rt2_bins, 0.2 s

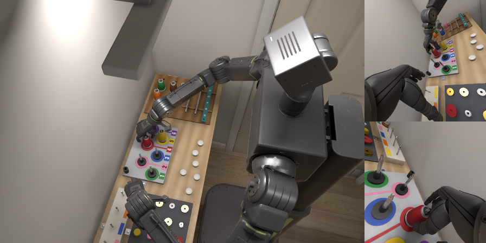R 534 -106 74, 0 0 -100, 84 54 0, 30, tips 12 10 105, 12 69 106, 5 36 59, -9 34 51, -18 34 46. L 452 188 196, 0 0 -100, -57 82 0, 81, tips 13 10 103, 18 -89 104, 3 -89 105, -11 -90 102, -24 -88 86. Base. Camera 236 504 1201, 12 -54 -83, -98 -21 0

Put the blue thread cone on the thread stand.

0 128 127 139 128 128 128 157 128 128 128 128 128 128 128 128 129 128 128 128 127 129 128 128 128 128 128 128 128 0 128 128 128 128 128 128 128 128 128 128 128 128 128 128 128 128 128 128
